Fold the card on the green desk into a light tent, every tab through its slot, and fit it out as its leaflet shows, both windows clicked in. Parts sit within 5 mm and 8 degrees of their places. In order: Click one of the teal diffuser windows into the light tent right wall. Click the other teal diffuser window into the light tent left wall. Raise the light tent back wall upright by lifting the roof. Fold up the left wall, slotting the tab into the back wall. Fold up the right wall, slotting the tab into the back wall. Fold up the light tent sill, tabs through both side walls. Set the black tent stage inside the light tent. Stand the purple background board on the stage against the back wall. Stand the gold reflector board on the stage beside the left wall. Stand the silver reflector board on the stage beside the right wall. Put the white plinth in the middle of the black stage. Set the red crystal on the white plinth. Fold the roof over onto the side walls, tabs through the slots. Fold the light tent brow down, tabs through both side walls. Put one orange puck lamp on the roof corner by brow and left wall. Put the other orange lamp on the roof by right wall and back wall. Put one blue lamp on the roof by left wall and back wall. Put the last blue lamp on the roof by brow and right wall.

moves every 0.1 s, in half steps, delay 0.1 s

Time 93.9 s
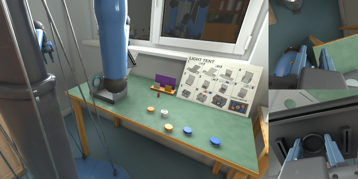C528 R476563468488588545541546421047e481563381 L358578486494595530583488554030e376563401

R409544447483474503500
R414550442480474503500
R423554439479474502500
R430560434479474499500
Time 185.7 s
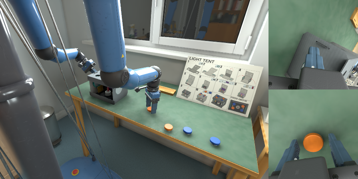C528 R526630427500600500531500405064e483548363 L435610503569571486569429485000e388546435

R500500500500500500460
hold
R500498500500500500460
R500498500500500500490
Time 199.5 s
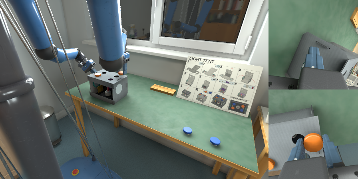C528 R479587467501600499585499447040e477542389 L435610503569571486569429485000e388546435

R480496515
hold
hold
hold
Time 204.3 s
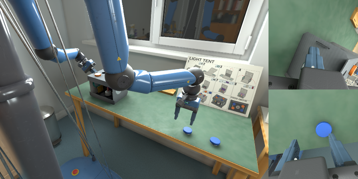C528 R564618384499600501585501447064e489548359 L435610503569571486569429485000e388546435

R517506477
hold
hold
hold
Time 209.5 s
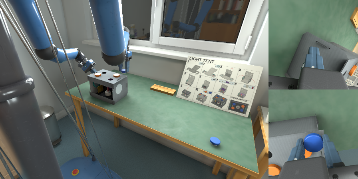C528 R481587476500600499586500449040e479539396 L435610503569571486569429485000e388546435

R403494538500504500500
R402498534
R407500529502502501500
R425500522502502501500
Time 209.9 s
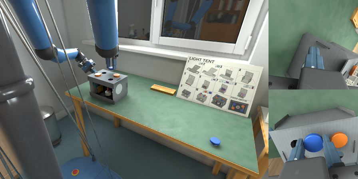C528 R460586484501600499585499447040e471533405 L435610503569571486569429485000e388546435

R448500514
R475500507
hold
hold
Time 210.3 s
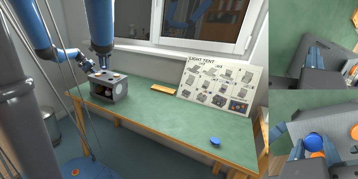C528 R450586487500600500585499447040e466530409 L435610503569571486569429485000e388546435

R501500498
hold
R497506497500502500500
R494516493502502501500
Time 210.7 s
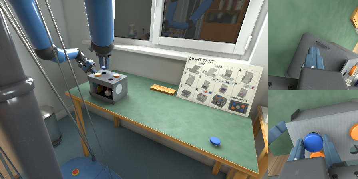C528 R450587487500600500584500447040e466530408 L435610503569571486569429485000e388546435

R493524491
R495524491503500499500
R498522495
R498516499
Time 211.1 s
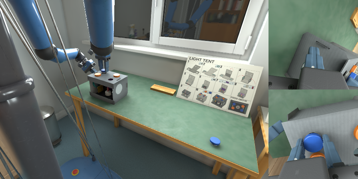C528 R449592485500600501584500446040e466532406 L435610503569571486569429485000e388546435

R500510500
R500504500
hold
hold
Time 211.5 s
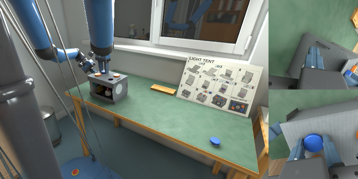C528 R449594485500600501584500446040e466532406 L435610503569571486569429485000e388546435

R500500500500500500516
hold
hold
hold
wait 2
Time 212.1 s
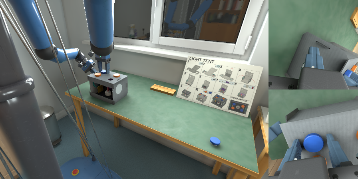C528 R449594485500600501584500446056e466532406 L435610503569571486569429485000e388546435

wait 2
R503478499500500500508
R511458494
R546464480498500499500
R582482468496500498500
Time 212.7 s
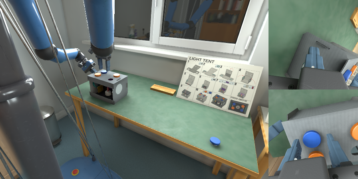C528 R451588484500600501584500446058e466532405 L435610503569571486569429485000e388546435

R598492460496500500500
R602496457494498499500
R598500455
R597502453496500498500
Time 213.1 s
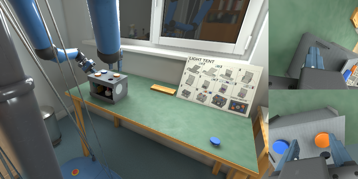C528 R472586475501600498585498447064e474537398 L435610503569571486569429485000e388546435

R594502449496500500500
R594504449496498500500
R593508447496498500500
R592510444
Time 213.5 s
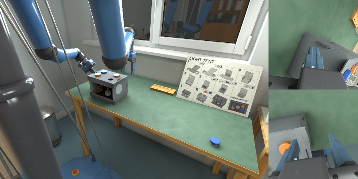C528 R496587463500600495585498448064e483542388 L435610503569571486569429485000e388546435

R589512440497500501500
R587514440
R585516439497500501500
R584518436
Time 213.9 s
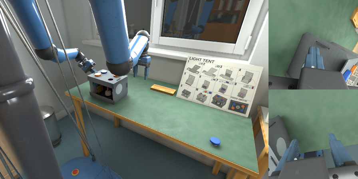C528 R513590451499600494585498448064e486544381 L435610503569571486569429485000e388546435

R582520435497498501500
R579522434
R579522434500500500500
R578524431
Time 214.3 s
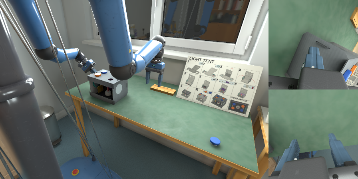C528 R533595435497600493586499448064e490546373 L435610503569571486569429485000e388546435

R577526429500500500500
R575528428502500501500
R573528427
R571528426
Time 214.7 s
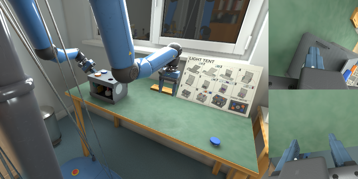C528 R548601421496600495586501448064e492546370 L435610503569571486569429485000e388546435

R571526426503500499500
R569526425
R568528425
R568528423501500498500
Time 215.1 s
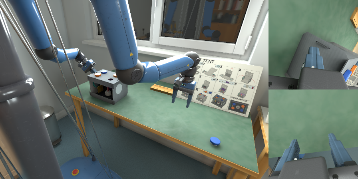C528 R563607404495600496586502448064e496546367 L435610503569571486569429485000e388546435

R567526420503500497500
R565524419
R562524418502502496500
R561522415502502496500
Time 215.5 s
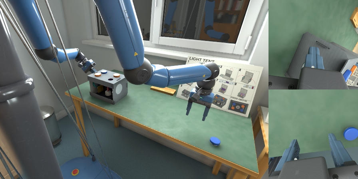C528 R577613387496600498586502448064e503544364 L435610503569571486569429485000e388546435

R559520414502500496500
R555518417501500494500
R542516433
R528510455
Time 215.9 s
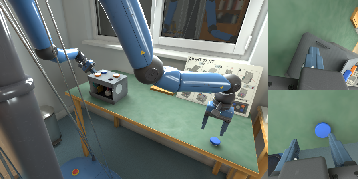C528 R590618367499600500585501448064e513541359 L435610503569571486569429485000e388546435

R516502479501500498500
hold
hold
hold
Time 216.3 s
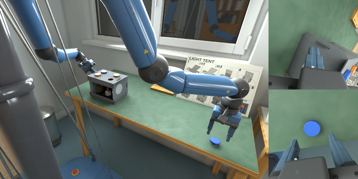C528 R592618364500600500585500448064e515540358 L435610503569571486569429485000e388546435

R504514506
R508526512
R510528513
R507528509498500499500
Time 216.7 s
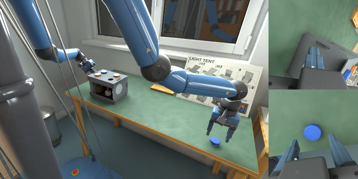C528 R593622365500600500585500448064e517539358 L435610503569571486569429485000e388546435

R504526506
R500524504
R500520500
R500518500
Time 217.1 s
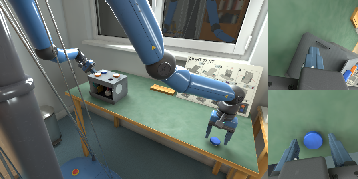C528 R594628367500600499585500448064e521537359 L435610503569571486569429485000e388546435

R500512500
hold
hold
R498498499500500500460
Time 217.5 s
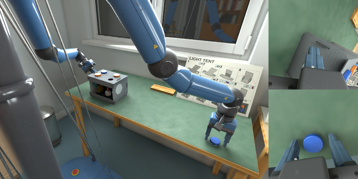C528 R594630367500600499585500448064e522536360 L435610503569571486569429485000e388546435

R498500499500500500460
R500500500500500500460
hold
R500500500500500500460
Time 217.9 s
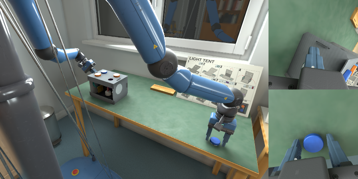C528 R594630367500600499585500448048e522536360 L435610503569571486569429485000e388546435

R500500500500500500460
hold
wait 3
R500478500
R495458507
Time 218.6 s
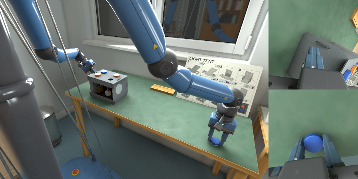C528 R594630367500600499585500448040e522536360 L435610503569571486569429485000e388546435

R479452534
R460454563497498501500
R449458578
R443464582497500503500
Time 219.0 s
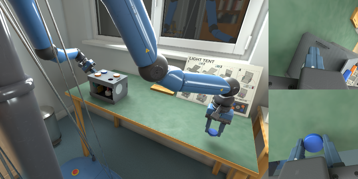C528 R590620374500600498586499448040e514541361 L435610502569571486569429485000e388546435

R439468580
R435468579
R432468575499498502500
R431468575499500502500
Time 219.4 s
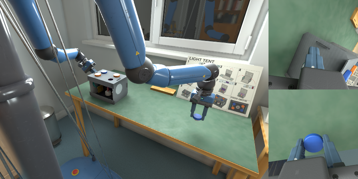C528 R577613391500600497586499448040e503544365 L435610503569571486569429485000e388546435

R427468573
R424470570
R421472566500500500500
R419472565500502500500
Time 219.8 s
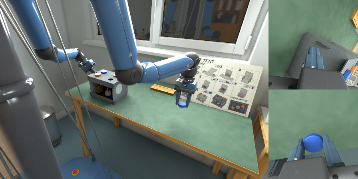C528 R561606407499600496586498448040e494546366 L435610503569571486569429485000e388546435

R418472563
R417472560
R414474558
R412474558500502500500
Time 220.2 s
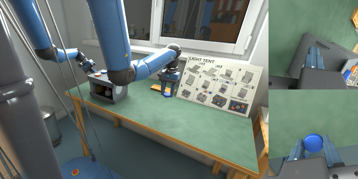C528 R544599421500600495585498447040e488547366 L435610503569571486569429485000e388546435

R411476555
R410478552502502501500
R408480552
R407480549
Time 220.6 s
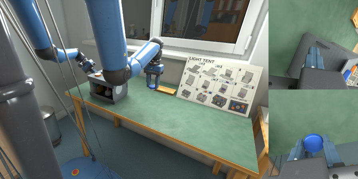C528 R524594433501600496584497446040e484547367 L435610503569571486569429485000e388546435

R407482549502500501500
R405484548
R404486546504500502500
R402488545
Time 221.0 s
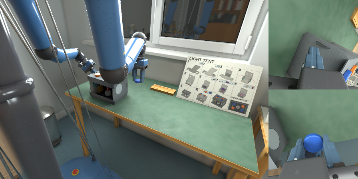C528 R504590443501600496584497446040e482547370 L435610503569571486569429485000e388546435

R401488542
R402490540501500503500
R402492540504500502500
R404494535
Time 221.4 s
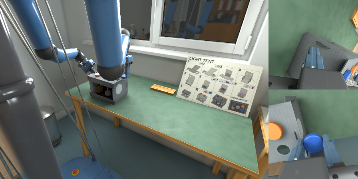C528 R483587453501600498584498446040e478546376 L435610503569571486569429485000e388546435

R423496528
R448498519501500503500
R474498509
hold
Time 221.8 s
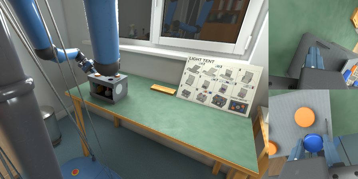C528 R466587459500600499584499446040e474544382 L435610503569571486569429485000e388546435

hold
R500500500
R498502499
R495510496503500499500
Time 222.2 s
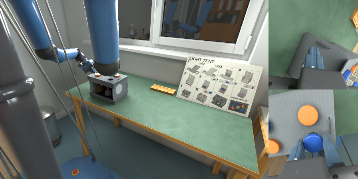C528 R465587459500600499584500446040e474544382 L435610503569571486569429485000e388546435

R492520492
R492524492
R496524494
R499520497502500501500
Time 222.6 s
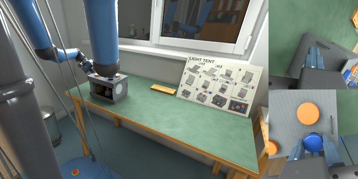C528 R464590458501600501584500446040e474545379 L435610503569571486569429485000e388546435

R500514500
R500508500
hold
hold
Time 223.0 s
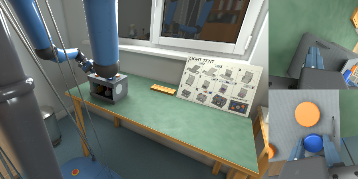C528 R464594458500600501584501446040e474545378 L435610503569571486569429485000e388546435

hold
R501498498500500500516
hold
R500500500
hold
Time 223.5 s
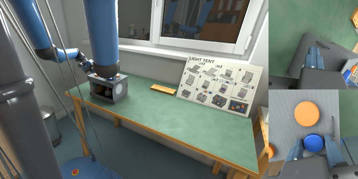C528 R464594457500600501584501446054e474545378 L435610503569571486569429485000e388546435

hold
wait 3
R499480497 L486494487
R498464490 L467490475
R493468460 L448484460
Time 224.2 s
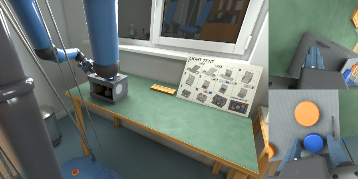C528 R464592457500600501584501446056e474545378 L434609502569571486569429485000e388546433

R489482425 L433478449
R486492407 L429476443
R486498402 L433478443
R489502404498500499500 L447482455
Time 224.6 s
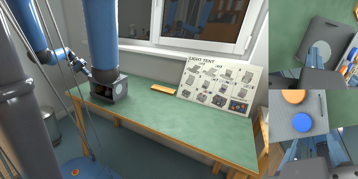C528 R462588444500600502584501446056e475548366 L420605492569571486569429485000e385548422

R490502413 L464488471
R492502433 L483494488
R496502455 L494500498
R497500477
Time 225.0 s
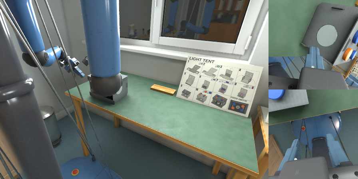C528 R459588424501600501584500446056e479548347 L412602485569571486569429485000e386548415

R499500493 L500500500
hold
hold
L500500500500500500540
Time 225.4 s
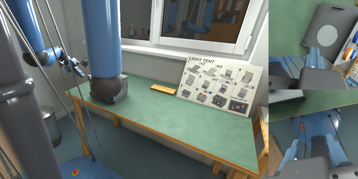C528 R459588422501600501584500446056e479548346 L412602485569571486569429485000e386548415

L500500500500500500540
L500498500500500500540
L500498500500500500540
L500500500500500500540
L500500500500500500540
